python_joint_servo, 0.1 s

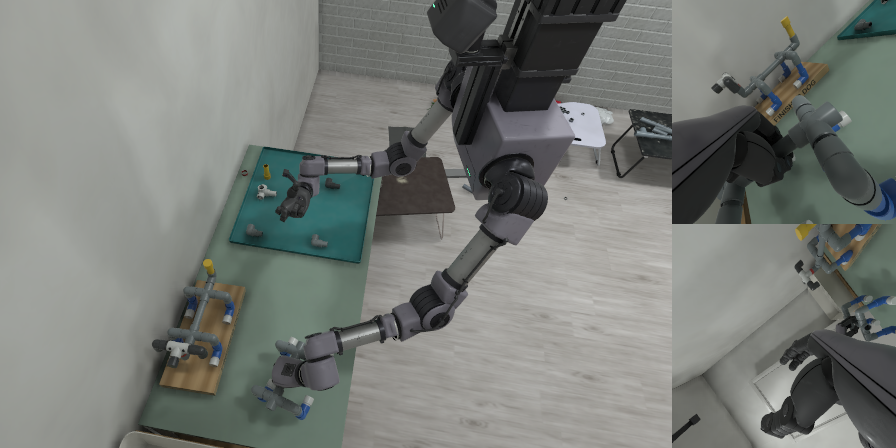R joints 20 -3 75 116 -69 68, 564 -5 404, -1 44 90, 51 77 -38, 73, tips 15 3 124, 24 90 125, 5 91 125, -11 40 66, -27 38 60. L joints 28 23 61 45 -63 -45, 592 422 129, 0 0 -100, -89 46 0, 0, tips 16 -47 121, 21 -56 124, 5 -49 123, -12 -41 57, -27 -38 52. Torso joints 586. Base. Camera 539 809 1428, -8 -57 -82, -99 10 3
right.servo_j([0.348, -0.058, 1.303, 2.032, -1.212, 1.183])
right.gripper.move(0.073)
right.move_thumb(0.015, 0.003, 0.124)
right.move_index(0.024, 0.090, 0.125)
right.move_middle(0.005, 0.091, 0.125)
right.move_ring(-0.011, 0.040, 0.066)
right.move_little(-0.027, 0.038, 0.060)
left.servo_j([0.492, 0.405, 1.058, 0.792, -1.095, -0.777])
left.gripper.move(0.000)
left.move_thumb(0.016, -0.047, 0.121)
left.move_index(0.021, -0.056, 0.124)
left.move_middle(0.005, -0.049, 0.123)
left.move_ring(-0.012, -0.041, 0.057)
left.move_little(-0.027, -0.038, 0.052)
torso.move(0.586)
base.move(0.000, 0.000, 0.000)

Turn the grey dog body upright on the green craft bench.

right.servo_j([0.349, -0.059, 1.301, 2.032, -1.212, 1.182])
right.move_index(0.025, 0.090, 0.125)
right.move_ring(-0.012, 0.040, 0.066)
right.move_little(-0.027, 0.038, 0.059)
left.servo_j([0.497, 0.404, 1.064, 0.789, -1.102, -0.771])
left.move_thumb(0.016, -0.046, 0.122)
left.move_index(0.021, -0.054, 0.124)
left.move_middle(0.005, -0.051, 0.124)
left.move_ring(-0.011, -0.042, 0.056)
left.move_little(-0.027, -0.039, 0.052)
